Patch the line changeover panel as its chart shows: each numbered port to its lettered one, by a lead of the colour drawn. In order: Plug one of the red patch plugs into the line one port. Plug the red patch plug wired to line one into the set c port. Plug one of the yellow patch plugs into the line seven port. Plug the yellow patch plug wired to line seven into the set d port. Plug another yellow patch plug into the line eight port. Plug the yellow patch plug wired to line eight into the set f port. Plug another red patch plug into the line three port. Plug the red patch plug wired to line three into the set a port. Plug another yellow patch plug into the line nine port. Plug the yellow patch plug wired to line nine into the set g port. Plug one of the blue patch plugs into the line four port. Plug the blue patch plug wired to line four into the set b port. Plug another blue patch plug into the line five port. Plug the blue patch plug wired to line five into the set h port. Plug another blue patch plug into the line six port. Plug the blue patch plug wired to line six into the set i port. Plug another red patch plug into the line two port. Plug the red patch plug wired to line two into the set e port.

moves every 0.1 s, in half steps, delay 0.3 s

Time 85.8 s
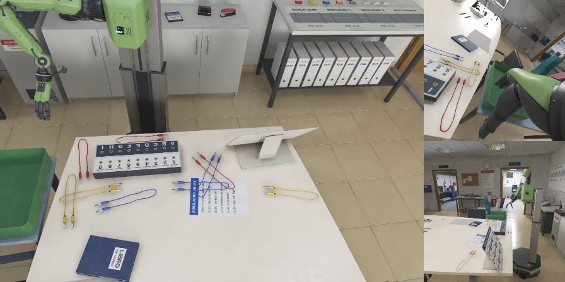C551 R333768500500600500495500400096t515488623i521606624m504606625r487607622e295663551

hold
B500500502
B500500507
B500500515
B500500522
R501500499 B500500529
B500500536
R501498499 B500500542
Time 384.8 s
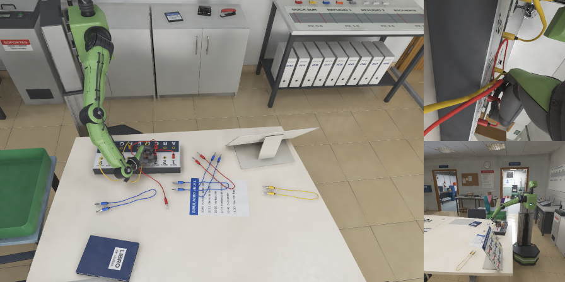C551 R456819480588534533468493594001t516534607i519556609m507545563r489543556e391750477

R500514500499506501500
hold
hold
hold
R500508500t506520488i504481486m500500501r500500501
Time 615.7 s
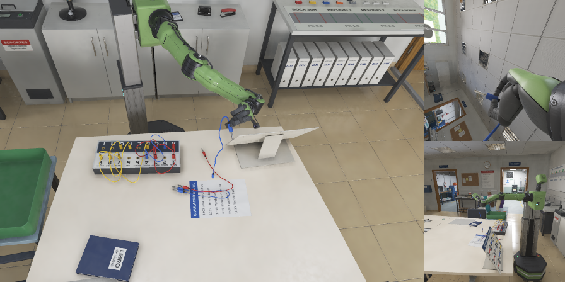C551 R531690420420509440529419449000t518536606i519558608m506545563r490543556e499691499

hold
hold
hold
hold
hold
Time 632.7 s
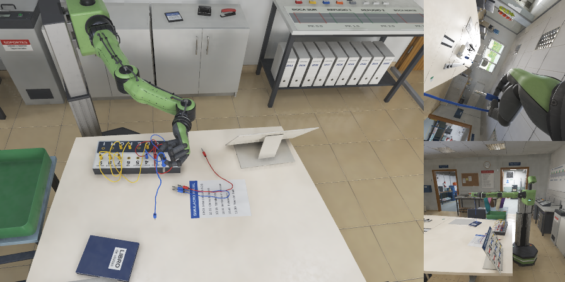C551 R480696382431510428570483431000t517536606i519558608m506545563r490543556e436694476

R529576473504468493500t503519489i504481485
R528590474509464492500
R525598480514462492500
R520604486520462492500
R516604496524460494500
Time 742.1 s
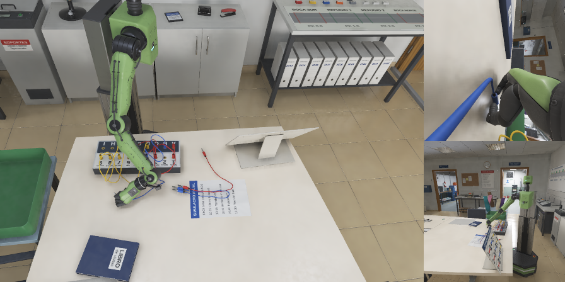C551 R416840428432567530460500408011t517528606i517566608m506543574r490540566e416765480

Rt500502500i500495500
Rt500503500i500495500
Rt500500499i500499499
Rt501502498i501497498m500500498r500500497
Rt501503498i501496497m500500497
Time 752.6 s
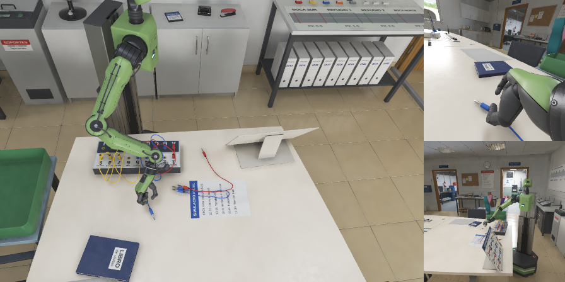C551 R454826416525587457427487432013t517527607i517567607m507544574r490540566e395760471

hold
hold
R500500500
R501502499
R507508488501496499500
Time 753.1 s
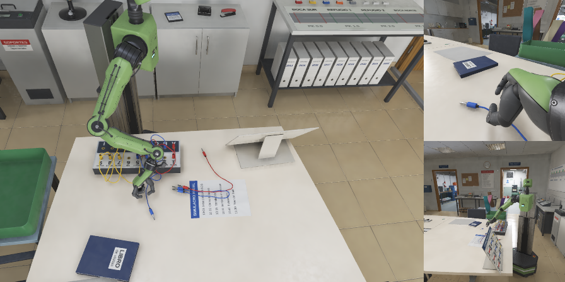C551 R449828422521584450413493450013t517527607i517567607m507544574r490540566e395764475

R515518475504492499500
R518524467504490499500
R518526464504490499500
R517524468504494499500
R515520475504498499500
R513514479
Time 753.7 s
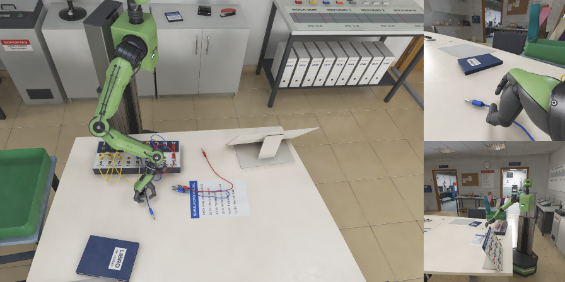C551 R452831418524585453416494446013t517527607i517567607m507544574r490540566e397765475

R510512482501500499500
R509516486504500499500
R507518490
R504518493504500499500
R504518496
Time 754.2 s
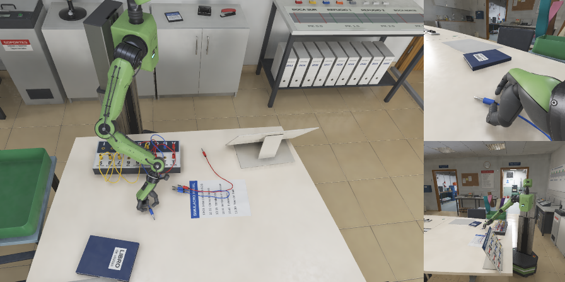C551 R456837411526586457417497444013t517527607i517567607m507544574r490540566e403768476

R501512499501500499500
hold
hold
hold
hold
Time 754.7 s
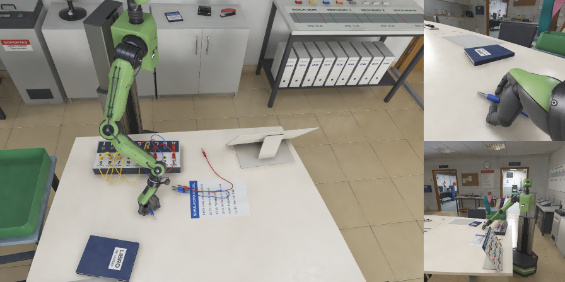C551 R458841409528587460417500444013t517527606i517567607m507544574r490540566e407771477

Rt500505500i500495500
hold
hold
Ri501495500
hold
Rt500502500i501496500
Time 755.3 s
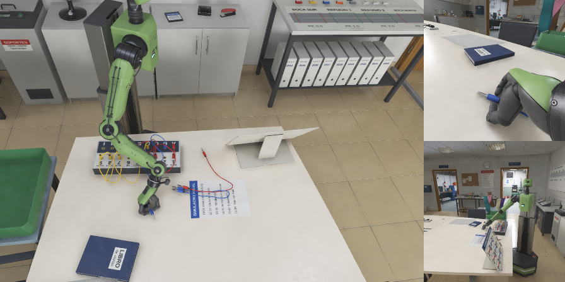C551 R458841409528587460417500444008t518530606i518563607m507544574r490540566e407771477

Rt500499500i499500500
Rt500501499i500498499r500500499
Rt500504498i501495498m500500497r500500497
hold
Rm500500497r500500497
R500500500t500502499i500497499m500500497r500500497
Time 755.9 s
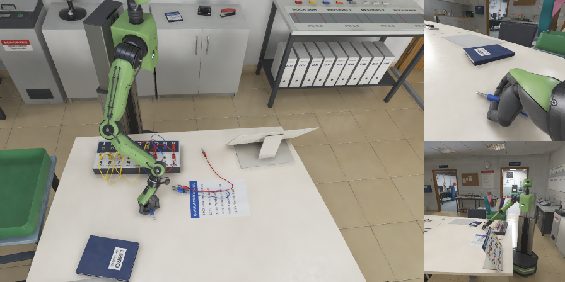C551 R458841409528587460417500444004t518532606i518559607m507544574r490540566e407771477

Rt500501500i500498500m500500497
Rm500500497r500501498
Ri500497499
R500498500t500502499r500501499
R499492499t500503499i501496498m500500499r500501499e500490500
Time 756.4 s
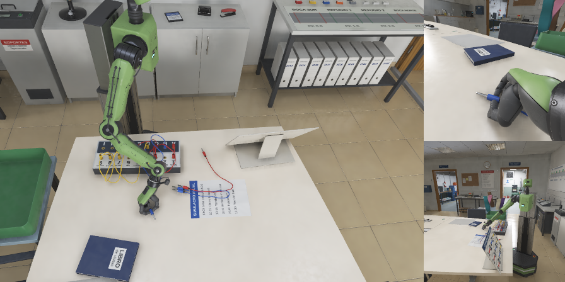C551 R457841409528587460417500444002t518534606i519558607m507544569r490540561e407771477

R499478499t500502499i501496498r500501498e500476500
R500466500t500501499i501497499r500500499e500464500
R501456501m500500501r500500501e499458499
R501446501i500497499e497454497
R500444500e494452497
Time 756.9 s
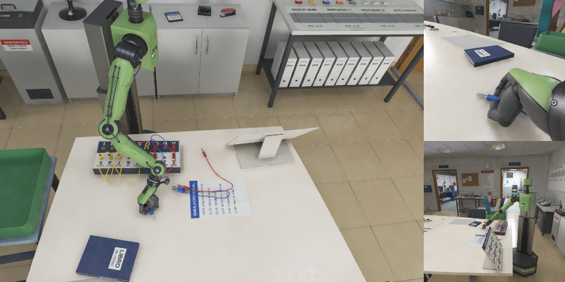C551 R457839409527587460417500444002t518534606i519558608m507544566r490542559e407768477

R499454499e499454499
R500456500e499456499
R500456500e500456500
R500452500e499456499
R500454500e499456499
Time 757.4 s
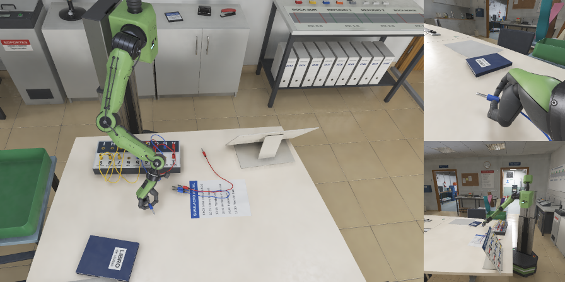C551 R457826409527587459417499444002t518534606i518558608m507544567r490542560e406756476

R499452501e497456500
R499454501e497456500
R500456500e500456500
R500456500e500456500
R500452500e499456499
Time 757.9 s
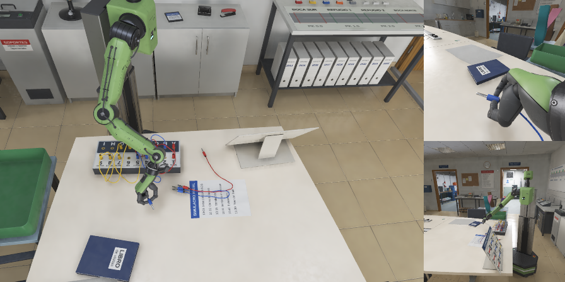C551 R457813409527587459417499444002t518534606i518558608m507544567r490542560e406743476

R500454500e499456499
R500458500e500458500
R500464500e503460503
R500474500e503468503
R499488501e501484501
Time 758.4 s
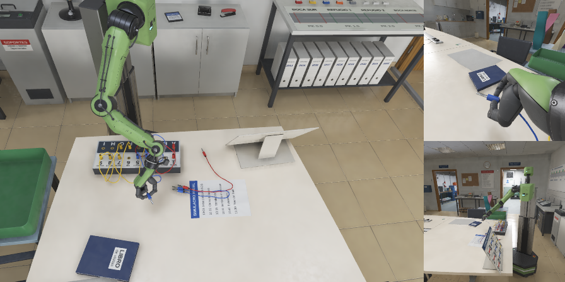C551 R457801409527587459417499444002t518534606i518558608m507544567r490542560e406731476

hold
hold
hold
hold
hold
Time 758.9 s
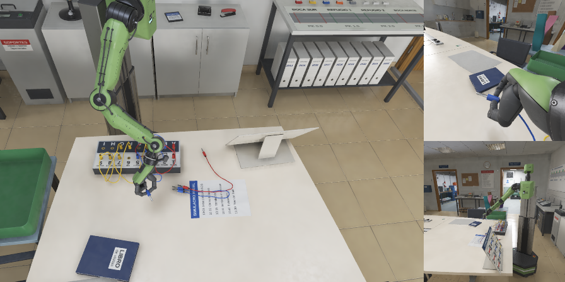C551 R457795409528587460417500444002t518534606i518558608m507544567r490542560e407724477

B495500502
B482500508
B467500515
B455499520
B450499523
R499498501 B452499521
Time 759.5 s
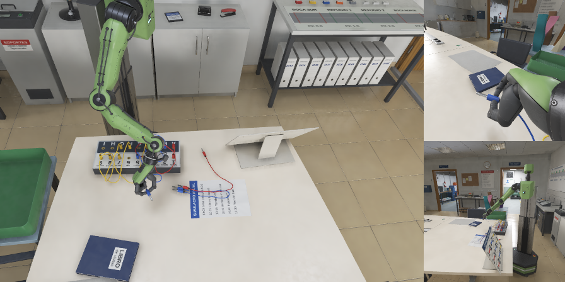C551 R456796410528588460418500442002t518534606i518558608m507544567r490542560e405725477

R506500500500498500500 B461499517
R507502499 B476500511
hold
hold
hold
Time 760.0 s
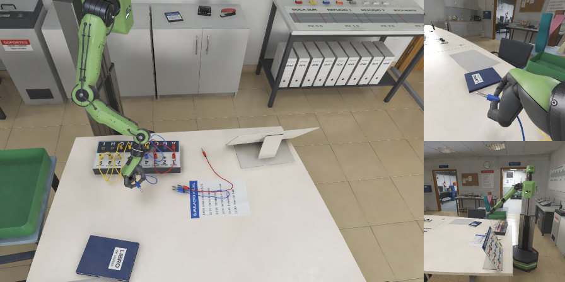C551 R444795419532587463424500436002t518534606i518558608m507544567r490542560e389725481

hold
hold
hold
hold
R503500500
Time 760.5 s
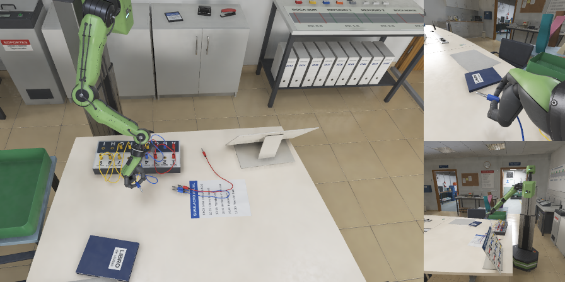C551 R444795418531587463424500436002t518534606i518558608m507544567r490542560e387724481

R503500500500498500500i501496498m500500501r500499501
R500502497500488503500t500504498i502493496
R499506493501474507500t500508496i502490494m500500499r500500499
R499512490502458511500t500509496m500500497r500501497
R500516489502444517500t501510496i501490495
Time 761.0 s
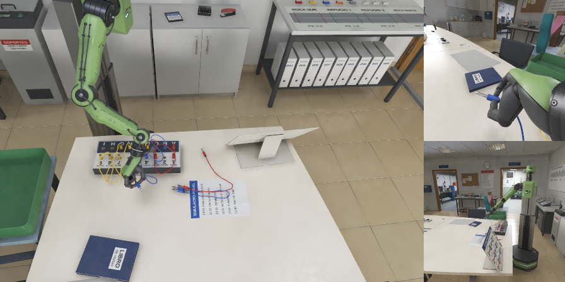C551 R444795418532587463425500434002t518534606i518558608m507544568r490541560e387724481

R500514492502434520500t502511495i502490494m500500497r500501498
R500514497499430520500t502513494i502488493m500501498r500501498
R496510501498430521500t502515492i503486491m500501498
R493508507497430520500t503517491i501484490
R493506510495430518500t504519489i498484489
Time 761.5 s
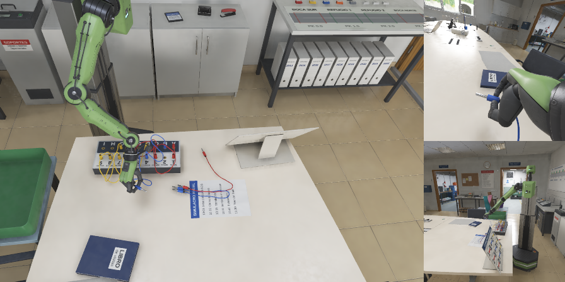C551 R444799417532593481465493407001t517534606i519557607m507544564r490542557e381720479

R491504514492430518500t505517490i502485490
R490502518491430520500t504516491i503485490
R487500521490432518500t504514492i503487492m500500499r500501499
R485498522490432515500t502510495i502491495
R482496525488430514500t502509495
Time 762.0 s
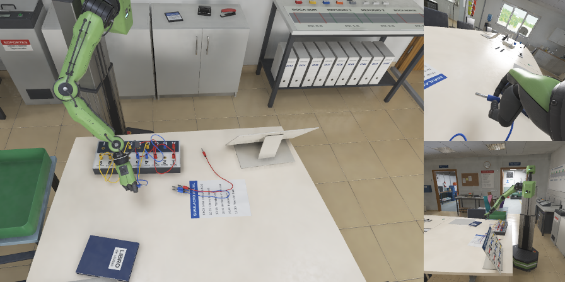C551 R442801420521597494532487406001t517535606i518557607m507545563r490543556e374713475

R479492528485430514500
R478490529484430512500
R476490530484430507500t502512494i502489493
R475488532483430505500t502514493i502487492
R473486533481430504500t502516491i501485490m500500501
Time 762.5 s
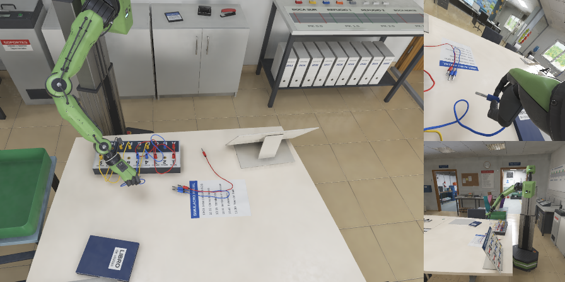C551 R437800426511599492585486448002t518534606i519557608m507545562r490544555e369705472

R472484534482430501500t503518490i500483489
R469482534480430497500t504520488i503482487
R466482537480430494500i503481487
R463480540480430491500
R460480543479432487500
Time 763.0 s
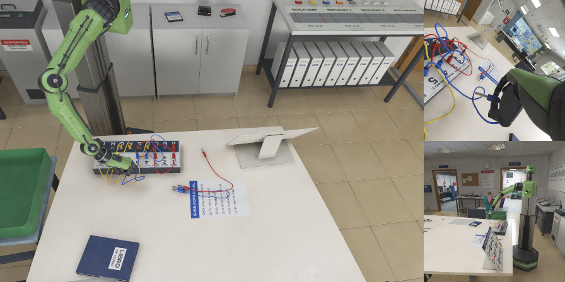C551 R430797434517597483598486515001t517535606i519557608m507545563r490544555e367698469

R457482548478434482500
R452484554477436478500
R441486563477438472500
R436490569480446470500
R457492548486468480500
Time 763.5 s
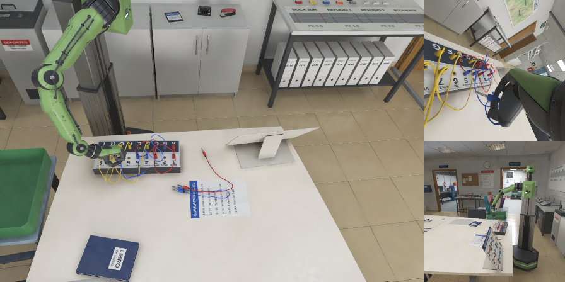C551 R420792446541589481566485573001t518535606i519557608m507545563r490544555e364692468

R484496518496488493500
Rt503519489i504483488
Rt503515492i503486491m500501499
Rt502510495i502490495m500501498r500500499
Rt502509496i502491496m500500499
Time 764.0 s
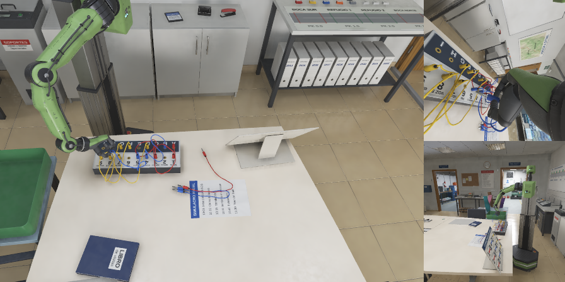C551 R410790458561578487537487592001t518535606i519557608m507545563r490544555e359691470

Ri502491495r500499500
hold
hold
R484504521496494490500
R465504544492488483500
